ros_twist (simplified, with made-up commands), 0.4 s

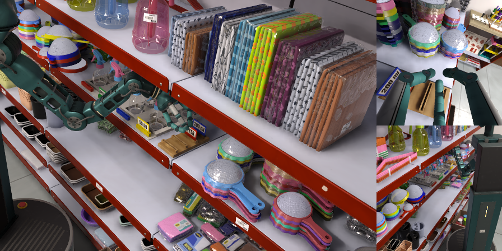R 718 103 473, 74 -33 -58, -53 -82 -21, 19, tips 0 -18 152, 15 9 153, -15 9 152. Base. Camera 940 -1126 1315, -14 82 -56, 96 25 12

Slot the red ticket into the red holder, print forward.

twist: {linear: {x: 0.053, y: 0.093, z: -0.028}, angular: {x: -0.01, y: 0.08, z: 0.01}}
gripper: {position: 0.019}
thumb: {thumb_x: 0.000, thumb_y: 0.000, thumb_z: 0.000}
index: {index_x: 0.000, index_y: 0.000, index_z: 0.000}
middle: {middle_x: 0.000, middle_y: 0.000, middle_z: 0.000}
cmd_vel: {linear: {x: 0.000, y: 0.000}, angular: {z: 0.000}}
